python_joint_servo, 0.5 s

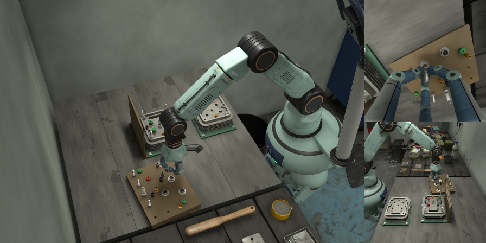R joints -5 28 92 0 51 -35, 511 46 96, -1 1 -100, 77 64 0, 8, tips 0 -11 147, 12 7 146, -10 6 146. Torso joints 238. Base. Camera 791 885 1287, -24 -64 -73, -94 34 1
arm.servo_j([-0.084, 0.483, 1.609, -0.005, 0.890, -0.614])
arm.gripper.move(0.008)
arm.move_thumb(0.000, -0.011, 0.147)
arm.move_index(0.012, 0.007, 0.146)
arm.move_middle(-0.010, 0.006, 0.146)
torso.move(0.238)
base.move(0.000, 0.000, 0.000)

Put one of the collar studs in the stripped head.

arm.servo_j([0.098, 0.297, 1.923, 0.020, 0.768, -0.924])
arm.gripper.move(0.000)
arm.move_thumb(0.000, 0.002, 0.140)
arm.move_index(-0.004, -0.003, 0.136)
arm.move_middle(0.005, -0.003, 0.136)
